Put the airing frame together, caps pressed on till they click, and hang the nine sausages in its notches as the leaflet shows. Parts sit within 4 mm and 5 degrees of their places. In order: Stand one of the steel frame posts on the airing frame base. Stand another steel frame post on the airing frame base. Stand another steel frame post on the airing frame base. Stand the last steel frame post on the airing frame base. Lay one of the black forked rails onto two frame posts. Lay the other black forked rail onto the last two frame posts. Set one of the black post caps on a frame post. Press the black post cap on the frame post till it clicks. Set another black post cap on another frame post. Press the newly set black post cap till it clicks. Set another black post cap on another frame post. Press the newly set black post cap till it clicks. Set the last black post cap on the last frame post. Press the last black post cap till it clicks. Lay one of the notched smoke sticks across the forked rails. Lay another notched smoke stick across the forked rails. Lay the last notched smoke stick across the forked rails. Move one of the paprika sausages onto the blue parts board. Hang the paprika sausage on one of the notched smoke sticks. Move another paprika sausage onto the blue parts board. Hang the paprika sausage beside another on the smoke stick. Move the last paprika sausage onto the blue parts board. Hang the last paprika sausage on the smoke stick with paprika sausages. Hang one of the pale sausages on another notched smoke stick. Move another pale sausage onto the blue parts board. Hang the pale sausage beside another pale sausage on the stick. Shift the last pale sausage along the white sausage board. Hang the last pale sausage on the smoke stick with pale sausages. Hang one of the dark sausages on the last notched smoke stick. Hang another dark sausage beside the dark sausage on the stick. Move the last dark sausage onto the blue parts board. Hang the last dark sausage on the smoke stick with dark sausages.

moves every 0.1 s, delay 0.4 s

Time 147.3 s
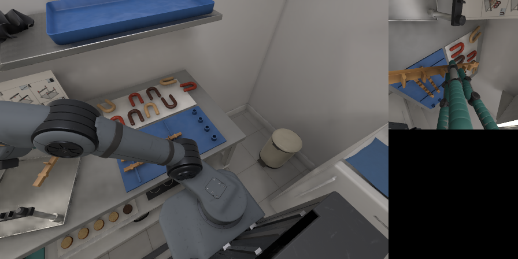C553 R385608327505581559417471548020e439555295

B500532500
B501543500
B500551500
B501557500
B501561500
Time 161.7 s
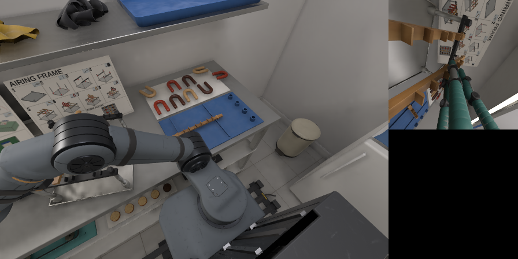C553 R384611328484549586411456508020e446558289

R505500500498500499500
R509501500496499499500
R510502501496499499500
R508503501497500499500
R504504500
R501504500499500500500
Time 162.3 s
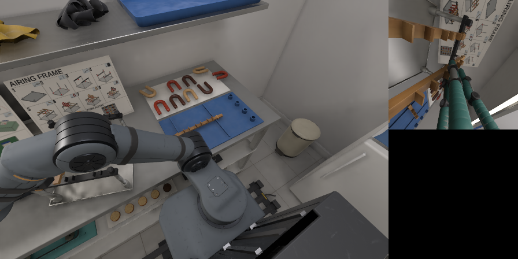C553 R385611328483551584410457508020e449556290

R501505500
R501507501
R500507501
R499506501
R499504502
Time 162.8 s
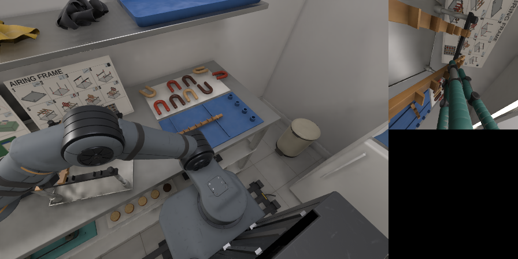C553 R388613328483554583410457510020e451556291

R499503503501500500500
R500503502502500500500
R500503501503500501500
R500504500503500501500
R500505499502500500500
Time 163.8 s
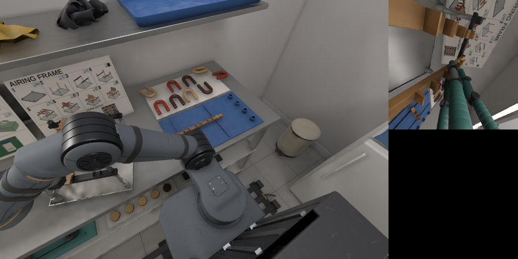C553 R387618329483549586410456507020e448559290

hold
R499502500
hold
R501498500
R501492498
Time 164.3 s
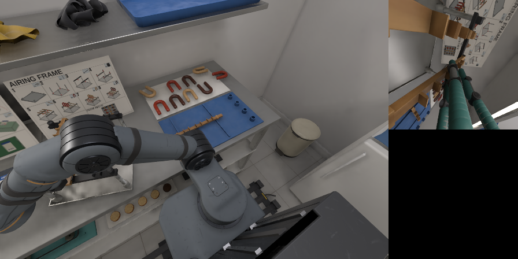C553 R387619329483548586410456507028e448560289

R502485496
R507478497500502500500
R515475500500504500500
R528484508500508500500
R541497516500512500500
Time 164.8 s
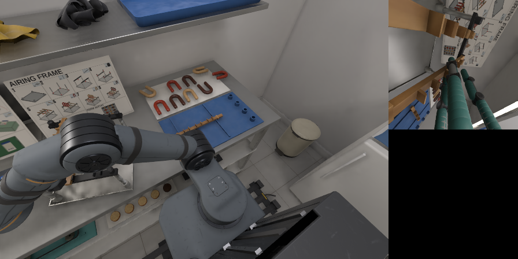C553 R388617329483549586410456507036e449559289

R548507521500515500500
R550512523500516500500
R550514523500517500500e510502515
R551515523500517499500
R552516523500517499500
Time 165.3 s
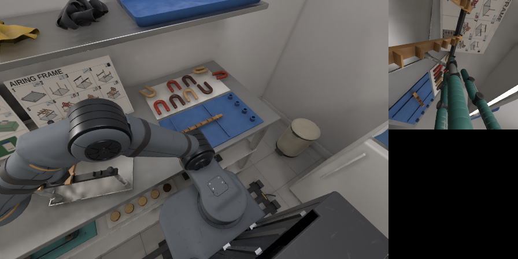C553 R405610334497550587413456523036e456552293

R551515523500516500500
R550515522500516500500
R550516522499516500500
R550516522499516500500
R550516522499516500500e512505519
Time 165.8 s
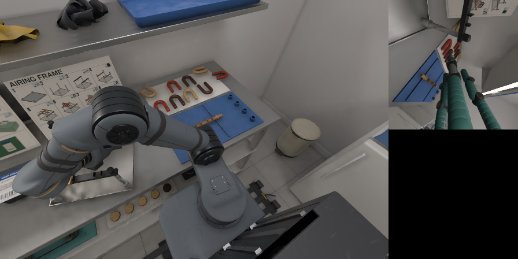C553 R433619347524549584424456547036e463552302

R549516521499516500500e513505520
R550516521499516500500e512504521
R549516521499516500500e514505522
R549516521499516500500e514505523
R550516521499515500500e513505524
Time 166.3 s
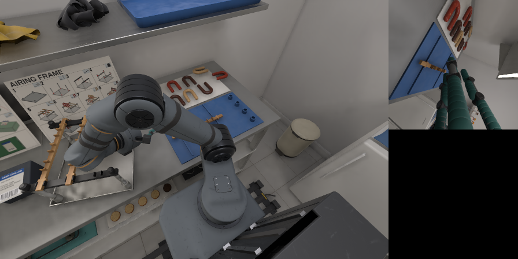C553 R461628359548549573442456568036e470553312

R549515521500515500500
R547514520500515500500
R545514519499514500500
R536511515499511501500
R524507510500507501500
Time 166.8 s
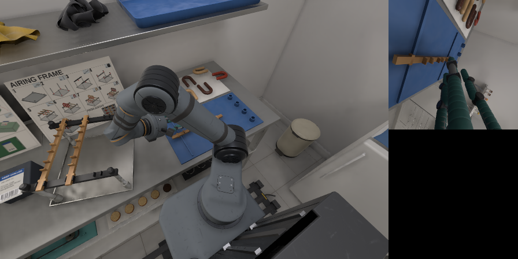C553 R489637371567549555464456583036e477556325

R511503504500503500500
R502500501500501500500
R499500500
hold
hold
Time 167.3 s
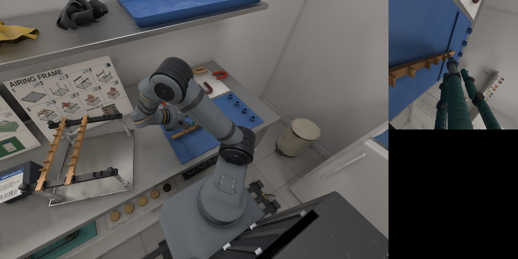C553 R506642378576550542480457588036e483558335

R499505500
R497512499
R496520499
R495524499
R496521499500499500500
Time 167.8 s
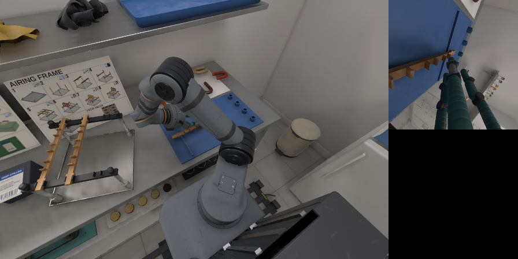C553 R506643378576550542480457588036e482559335

R497515500
R499507500
R500502500
hold
hold
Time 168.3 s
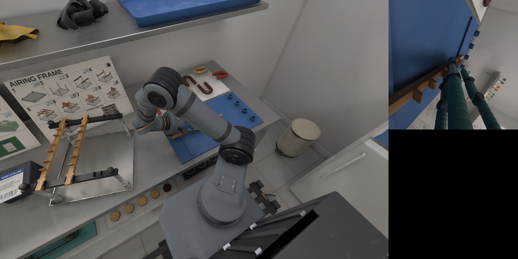C553 R504654377576549542479456588036e476566336

R500500500500500500477
hold
hold
hold
hold
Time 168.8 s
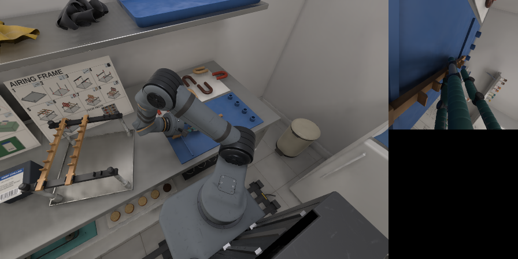C553 R504654377576550542479457588036e476567336

R500498500
R500488500
R499477499500499500491
R490470494500495500500
R478468489500491500500
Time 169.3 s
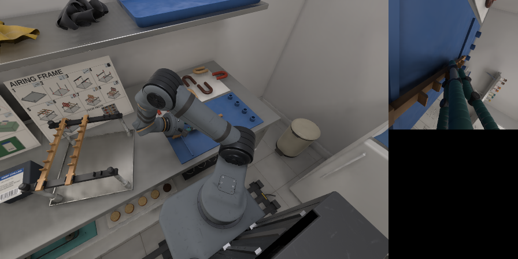C553 R504654377576550542480457588020e476566336

R464472484501487499500e499486473
R456478480501484498500
R452480478501483499500
R451480479500483500500
R452480479500483499500
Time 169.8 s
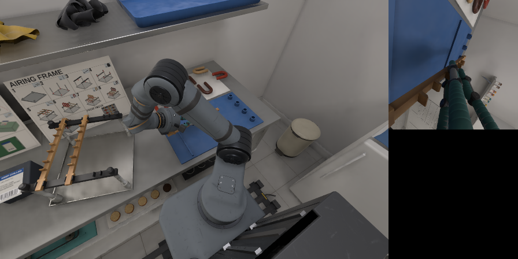C553 R494639373569551552469457584020e480556327

R452480479501483499500
R451480479501483500500
R452480479500483500500
R452480479500483500500
R452479479501483500500
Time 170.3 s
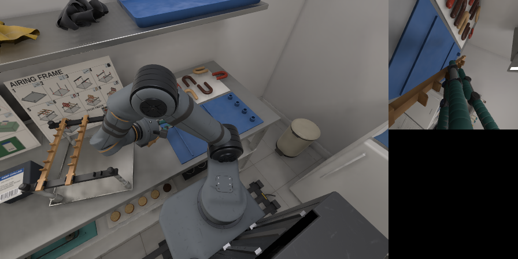C553 R468628361548550572442457569020e475551313

R451479478501482500500e494500484
R451480478501482500500
R452482478501482500500
R450486478501482500500
R448493477501482500500
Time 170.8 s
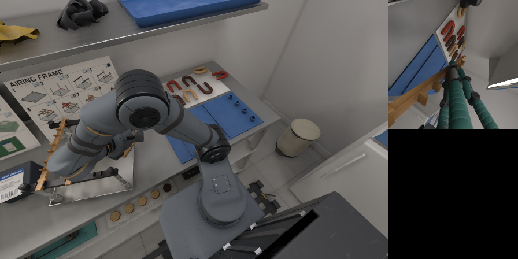C553 R443617350525550583425457549020e472548306

R450499477500482500500
R458505480500484501500
R468508485500488501500
R482506492500493500500
R494502498
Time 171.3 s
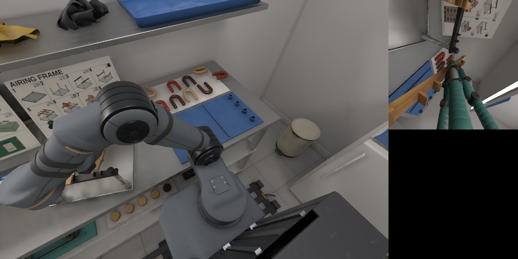C553 R413610336494550587412457519020e465549297

hold
hold
hold
R505501500498499500500
R510501501497499500500
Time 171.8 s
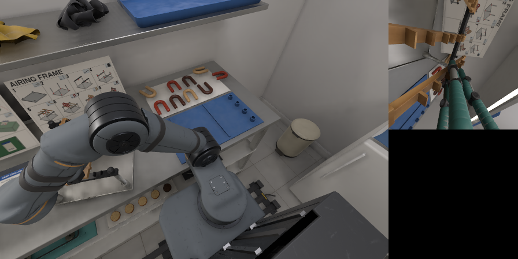C553 R404612332484549586410457508020e463551294

R511502502496500500500
R508503501497500499500
R504504500498500499500
R502504500
R500505500
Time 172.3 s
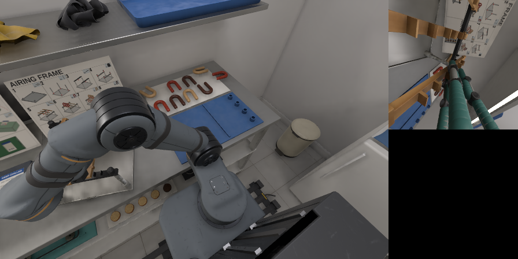C553 R407613332483552583410457509020e466549296

R500506500
R500507501
R500506502
R500504502
R499503502501500500500
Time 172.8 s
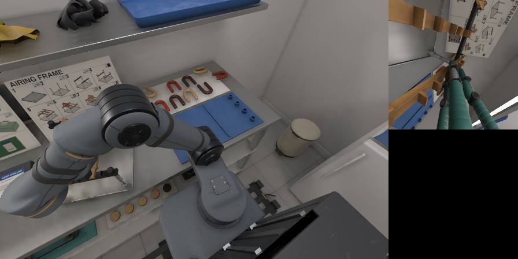C553 R409615332484554583410458510020e467549296

R499503502502500500500
R499503501503500501500
R500504500503500501500
R501505499502500501500
R500505499502500500500
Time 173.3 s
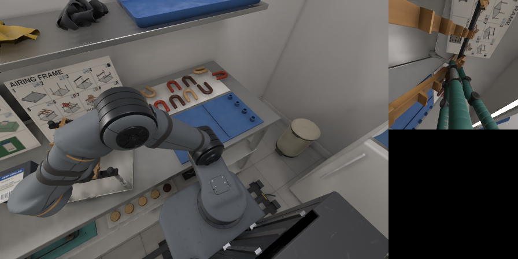C553 R408618334484553583410458509020e466550296

R500504499
hold
hold
R500504500
hold
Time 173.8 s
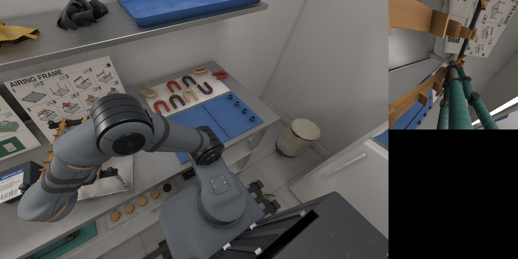C553 R408620333483549586411456507020e464552295

R500504500499500499516
hold
hold
hold
hold
hold
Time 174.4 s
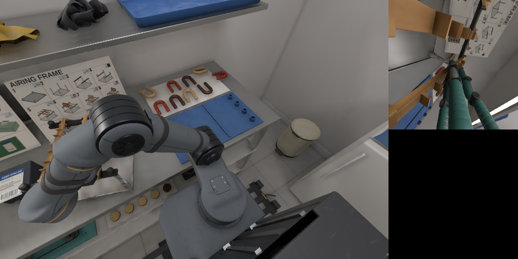C553 R408621333483549586410456507027e464552294

R500499500
R501492498e505501501
R502484496e508496502
R506473497499500500500
R511466498497499499500
R522466505494497498500
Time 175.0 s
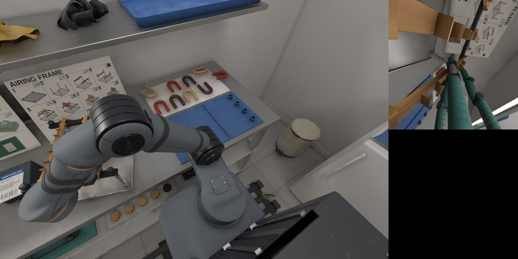C553 R408620333483549585410457507036e464552294

R533471513492496497500
R540486519490496496500
R540502522489496495500
R534517526489496495500
R528527532490496496500
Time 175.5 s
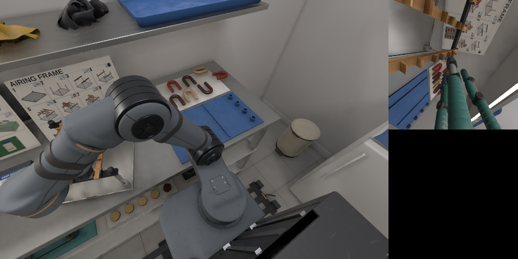C553 R416604333481556581409459507036e481541303

R523531537490497496500
R520532540490497496500
R518530542490496497500
R518529543490496497500
R518528543490496497500
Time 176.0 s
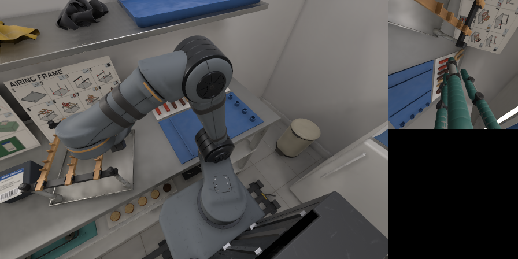C553 R435610348480572567406468506036e504537316

R517527543490495497500
R517527544490495497500
R516526545491496497500
R510523547493497498500
R502520549494497498500
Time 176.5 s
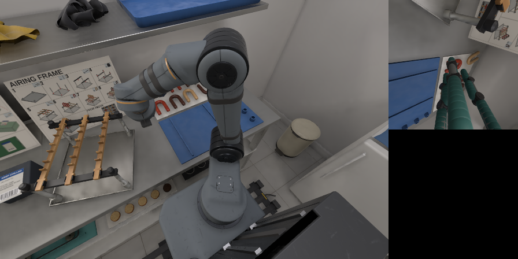C553 R445627372481584551403475504036e509537323

R494518551495497498500
R488516551497498499500
R486514551498499499500
R487513548498499499500
R489511538499499499500
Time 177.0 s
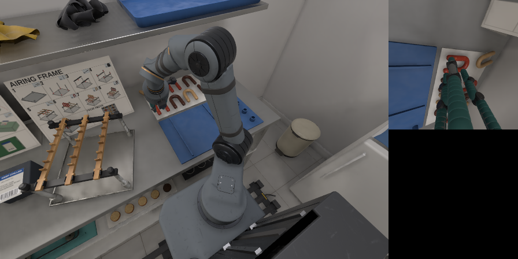C553 R450640398483592535402481501036e501544341

R492507526500499500500
R495503512
hold
hold
hold
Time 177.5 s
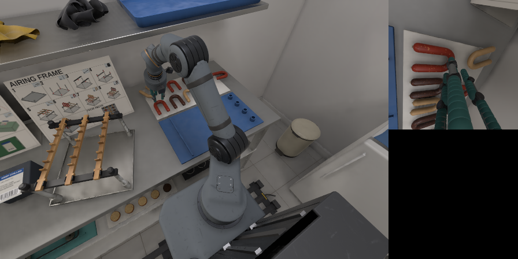C553 R444647422484594529401483500036e491556358

R499500501500500500540
R499500501500500500540
R500500500500500500540
R500500499500500500540
R500500500500500500538
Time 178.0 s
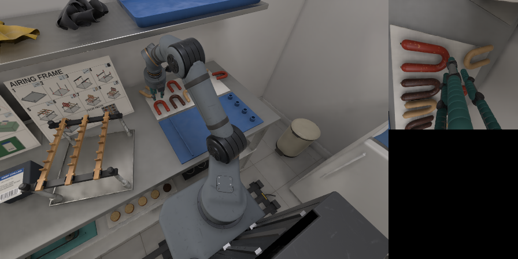C553 R444647424483594530401483499036e490557359

R500500500
hold
hold
R499504500
R498508500499500499500
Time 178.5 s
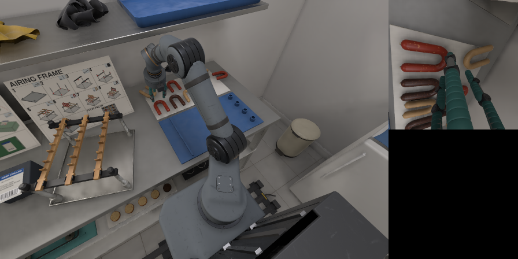C553 R443647424483594530402483499064e490557359

R497513499498499499500
R496516499498499499500
R497514499
R497509499
R499505499
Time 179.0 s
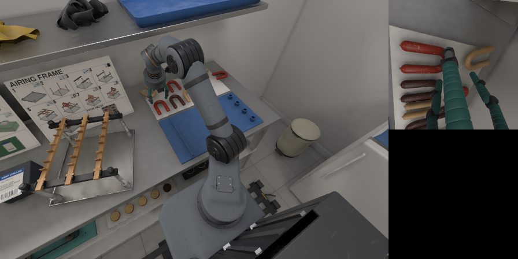C553 R443649424484594529401483500085e489558360

hold
hold
hold
R500500500499500500485
hold
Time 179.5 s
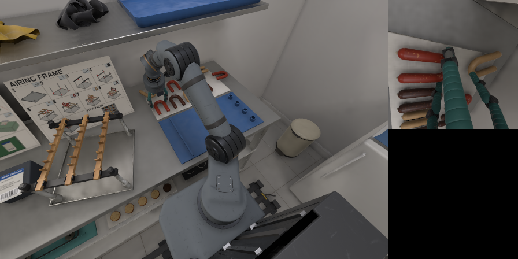C553 R441655423485595528401484499085e487561361

hold
hold
hold
R500498500
R501491500501500500500
R503482498502500500500
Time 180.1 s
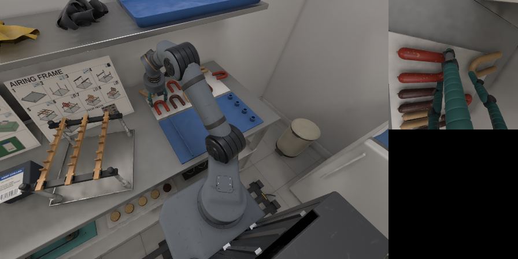C553 R442655423485595527401484499077e487561362

R508477491502500501495
R516478482502500501500
R526487471e528479476
R534496463e532481475
R541502464498501500500
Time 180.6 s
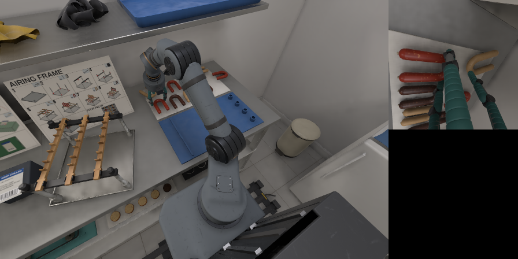C553 R442651423485595528401484499074e488559360

R546504471497500499500
R549505476
R550504479497500499500
R543503482497500499500
R533503486
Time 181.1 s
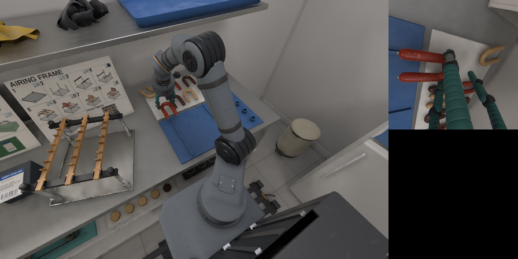C553 R460646406483594531402483499074e508546345

R517502492
R504501498499500499500
hold
R500500501
R501500500
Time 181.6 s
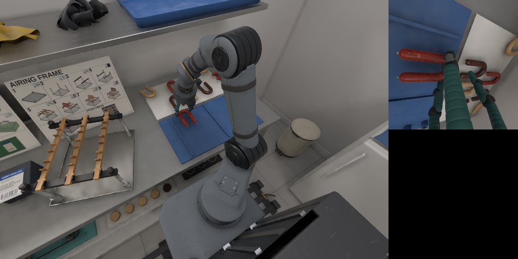C553 R482648396484595528401484499074e521542337

R501503500
R500507500
R500511500
R500513499
R500512500
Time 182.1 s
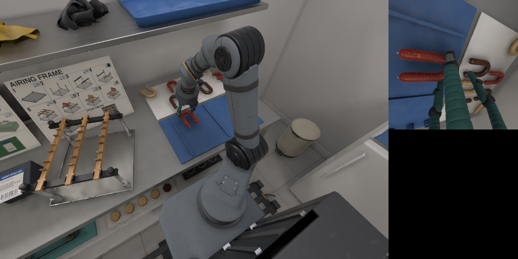C553 R482648396485595527401485499074e520542338

R500508500
R500504500
hold
hold
R500500500500500500511
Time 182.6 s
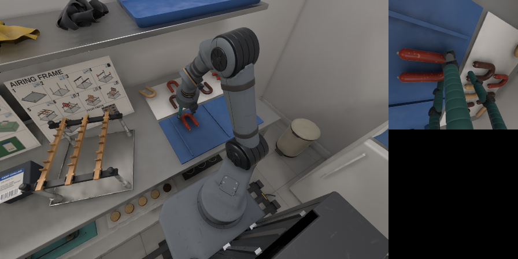C553 R482654396485595527401485499074e519544341

hold
R500500499
hold
hold
R500501501496500498500
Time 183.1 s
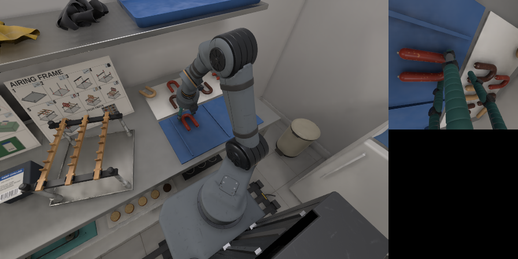C553 R482655396485595527401485499079e518544341

R499502502492500496500
R499504502488500493500
R499505502486500491500
R498504501487500493500
R499503501491500495500
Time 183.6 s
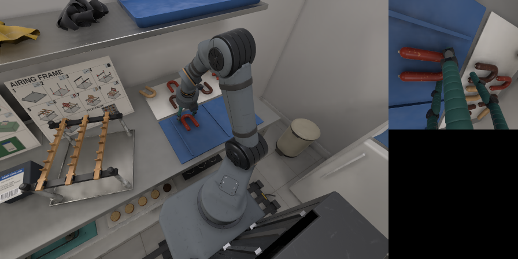C553 R482655396488597521401487500086e517545344

R500501500496500497500
hold
R500500500
R500500500500500500500
hold
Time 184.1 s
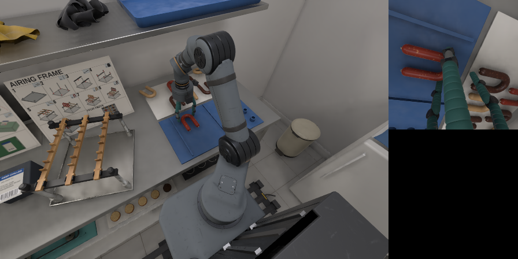C553 R482657397499600502400499501086e509551354

hold
R500500501500500500485
hold
hold
hold
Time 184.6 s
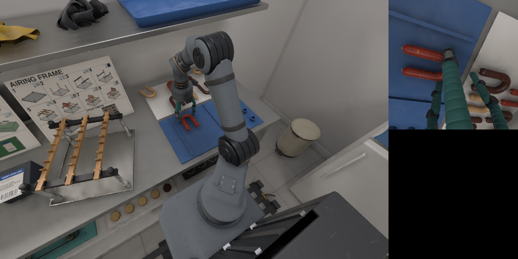C553 R482657397499600502400499501086e509551354

hold
R500500500501500501500
R500495499503500502500
R501488499506500503495
R502483499510500505500
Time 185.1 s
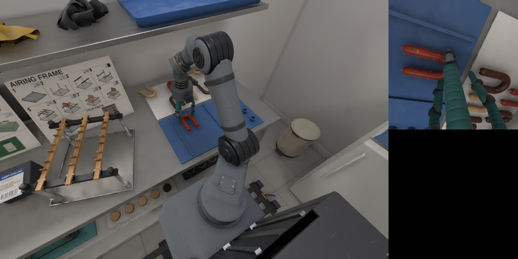C553 R482657397499600502400499501074e509551354

R501480498513500507500
R498478497514500508500
R492477494514500508500
R479475489511501506500
R467473484508503504500
